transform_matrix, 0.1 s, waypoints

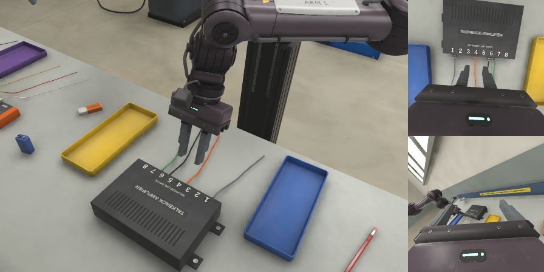R 483 -323 310, 70 71 -7, 62 -66 -43, 110. L 564 99 93, 30 0 -95, 0 -100 0, 30. Camera 947 355 566, -63 -38 -68, -54 84 3
right matrix: 0.349 0.619 0.704 0.483 -0.258 -0.658 0.707 -0.323 0.901 -0.428 -0.070 0.310; gripper: 0.110
left matrix: 0.953 0.000 0.304 0.564 0.000 -1.000 -0.001 0.099 0.304 0.001 -0.953 0.093; gripper: 0.030

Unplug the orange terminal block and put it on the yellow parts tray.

right matrix: 0.348 0.620 0.704 0.483 -0.257 -0.659 0.707 -0.323 0.902 -0.427 -0.070 0.310
left matrix: 0.950 -0.012 0.311 0.567 -0.010 -1.000 -0.010 0.100 0.311 0.006 -0.950 0.084
